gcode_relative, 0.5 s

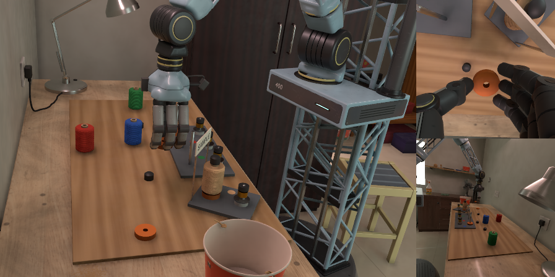R 693 117 162, 2 2 -100, 24 97 2, 40, tips 0 -32 175, 30 27 178, 0 32 179, -30 25 178. Camera 1171 1010 623, -52 -75 -41, -85 52 11

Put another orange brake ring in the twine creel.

G91 G1 X-96.3 Y-54.5 Z26.0 A-0.1 B0.0 C-2.2 S25.4
